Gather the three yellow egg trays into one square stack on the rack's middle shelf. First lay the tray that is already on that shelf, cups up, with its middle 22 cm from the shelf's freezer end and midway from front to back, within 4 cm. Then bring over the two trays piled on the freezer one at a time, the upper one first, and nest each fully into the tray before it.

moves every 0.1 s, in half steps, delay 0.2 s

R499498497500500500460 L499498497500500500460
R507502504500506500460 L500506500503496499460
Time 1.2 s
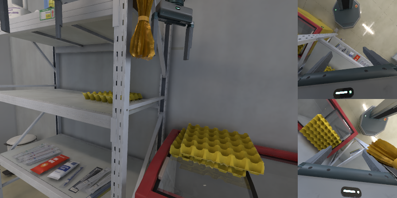C508 R518480380500600500406500466128e580414322 L402471366500600500406500465128e320412347

R520506515502514501460 L503516508506488496469
R535514525504524502460 L504532518511478492500
R547522531504536505460 L506546528516470490500
R553526532504544505467 L509556534518462487500
R557530529504548505500 L510562537521458486500
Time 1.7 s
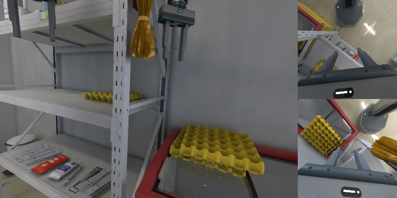C508 R522481383499600501404499473046e580413321 L403474368502600504409503459082e319413347

R558532523504550505500 L511564539520456483500
R555532515504552505500 L511566539521456481500
R554532510504552505500 L511564539520456479500
R550532503504552506500 L511564539518456478500
R547532500504552506500 L511560539516456477500
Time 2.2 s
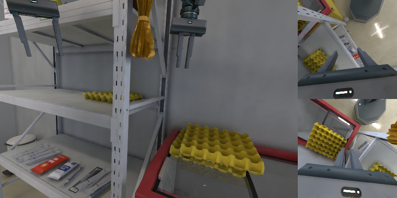C508 R533488388496600504400496507023e581409315 L405487376509598518426519436082e316421347

R547532497504552506500 L511560539516456477500
R546532494503552508500 L511560539515456474500
R545532492503552508500 L514558539515458474500
R542532488503552508500 L512556538515458472500
R542532488503552508500 L512552538513458471500
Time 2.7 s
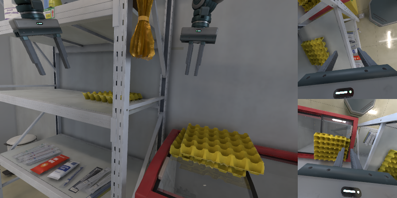C508 R543495388493599507410491542023e580405309 L408499385517593533453537420082e313434347

R541532485502552510500 L512550538511458470500
R540532484500550509500 L513546540511458470500
R540532483499550511500 L514544543507458470500
R540532483499550511500 L515538550505458469500e511574492
R542532483499552511500 L514532557500458469500
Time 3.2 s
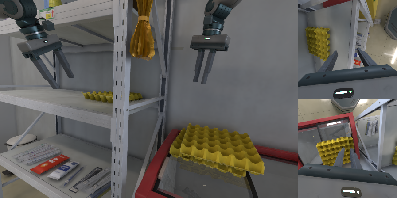C508 R551502386490599511431485571023e580403303 L411510393523586546486549414082e312451346

R541532485499552511500 L515526562498458470500
R543534486499552511500 L514522568495458470500
R543534486499550511500 L516518574492458471500
R543536486498550513500 L516516578490458472500
R545536487498550513500 L517512581488458471500
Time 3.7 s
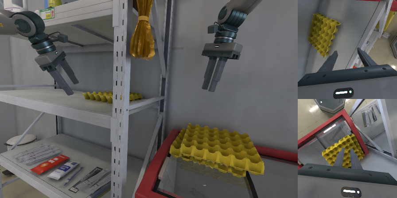C508 R560509384486598515461481590023e580402300 L414517405526582552522547415082e315464345

R545536487498550513500 L516510582485458472500
R547536488498550513500 L517504585485458472500
R547536488497550514500 L516504587484458474500
R548536491497550514500 L517502590483458476500
R548538491497550514500 L516500591482456477500
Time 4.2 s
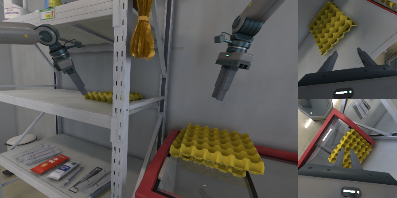C508 R569517382483597518496481598023e580403299 L418519422526582551554531422082e324472347

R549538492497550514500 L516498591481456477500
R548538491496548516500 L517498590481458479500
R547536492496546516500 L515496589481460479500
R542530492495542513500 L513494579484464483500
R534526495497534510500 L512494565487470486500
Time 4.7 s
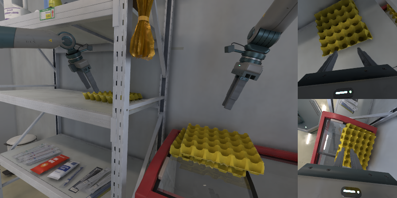C508 R579525380480595522532485594023e582407299 L421520441525585547578511439082e339472352

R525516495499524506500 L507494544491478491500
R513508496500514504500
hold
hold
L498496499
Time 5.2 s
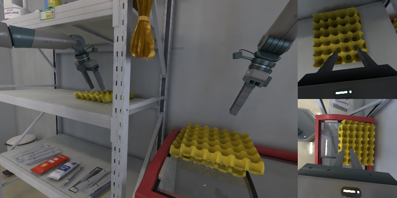C508 R585529380478594525550489586023e583411299 L423519452524587544588500452082e353468356

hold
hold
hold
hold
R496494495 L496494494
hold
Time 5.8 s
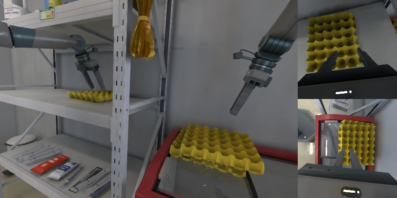C508 R585530380478594525550489586023e583411299 L423519453524586544588500453082e353468356

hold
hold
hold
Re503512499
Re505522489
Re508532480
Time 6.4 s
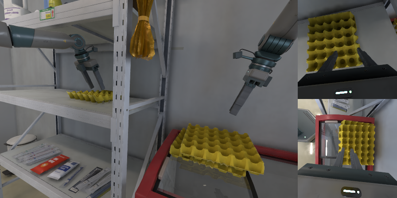C508 R585529380478594525550489586023e583411299 L423519452524586544588500453082e353468356

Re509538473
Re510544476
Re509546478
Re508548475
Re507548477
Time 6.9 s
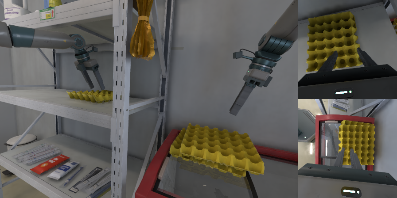C508 R585529380478594525550489586023e584416294 L423519452524586544588500453082e353468356

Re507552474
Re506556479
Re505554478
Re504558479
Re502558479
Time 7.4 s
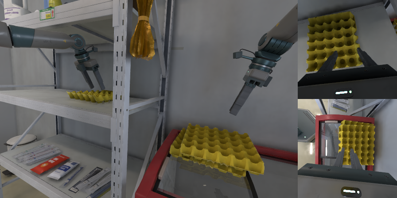C508 R584529380478594525550489586023e585425288 L423519452524586544588500453082e353468356

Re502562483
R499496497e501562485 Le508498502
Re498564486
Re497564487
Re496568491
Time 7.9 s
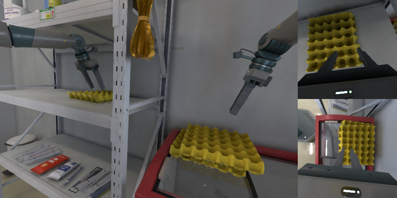C508 R585529380478594525550489586023e586437283 L423519452524586544588500453082e353468356

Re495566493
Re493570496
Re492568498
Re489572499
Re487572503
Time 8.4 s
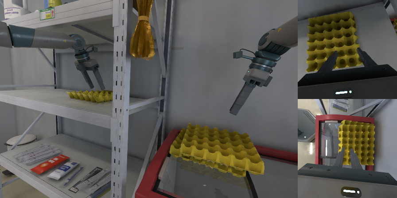C508 R585529380478594525550489586023e585450280 L423519452524586544588500453082e353468356

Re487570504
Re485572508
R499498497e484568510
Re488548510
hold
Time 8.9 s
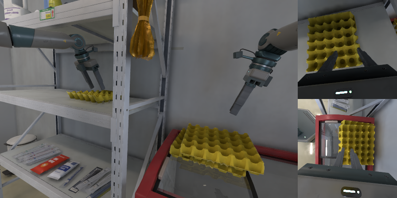C508 R585529379478594525550489586023e582464279 L423519452524586544588500453082e353468356

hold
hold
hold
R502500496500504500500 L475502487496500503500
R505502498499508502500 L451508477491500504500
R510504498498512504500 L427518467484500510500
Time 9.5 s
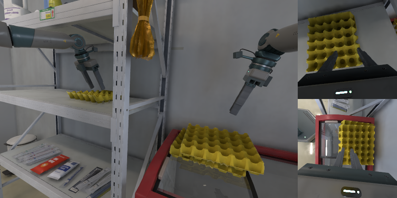C508 R585529380478594525550489586023e581470280 L423519452524586544588500453082e353468356

R513506497498514504500 L420528463478500511500
R515508497497518505500 L439544471478500511500
R519512498496520507500e498510508 L467556485482500509500
R521514498496524507500 L490560497
R523514498495526509500 L502556505494502504500
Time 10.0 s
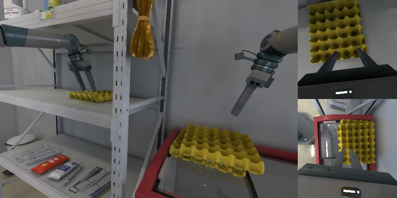C508 R587531380478594525557492582023e581470280 L411523447519592535588500453082e347468356

R521514498495526509500 L500538504497506501500
R521512498497526510500 L494518499499512502500
R521512498498526508500 L488504496500518500500
R522514496495526509500 L484498492500524500500
R521514498495526509500e498510513 L480498490499530502500
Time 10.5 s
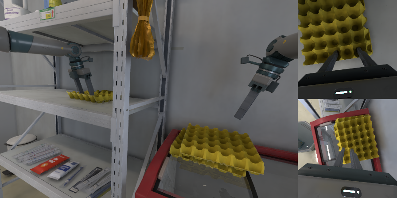C508 R591534380476593527570498571023e580471281 L410533448517594530587500450082e352470356

R523514498495526509500e497512514 L479500489499536502500
R523514498495526509500 L477500488499542502500
R523516498495526509500 L476498485500546500500
R523514498495526509500 L480500483501550498500
R523514498495526509500 L482500482501550498500
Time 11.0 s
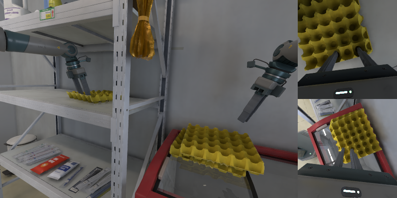C508 R596537380475593528582505557023e580473282 L407533447523594525574500433082e349469355

R523516498495526509500 L488498480504550497500
R524518497495526509500 L491498478504550497500
R524518497497526510500 L495498475503550495500
R524516497497526510500e500512518 L499502472503550495500
R526516498496526512500e498514521 L504502471501548494500
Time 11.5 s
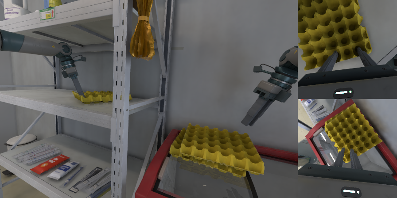C508 R600540380474592529590512543023e580474284 L404533444530594518551500414082e346469355

R525518499495526511500 L508500471501546494500
R525518499495526511500 L510498471502540492500
R526520498495524509500 L512496472502534492500
R526518498495524509500 L508496475501528494500
R527520496495524509500 L506492479501522494500
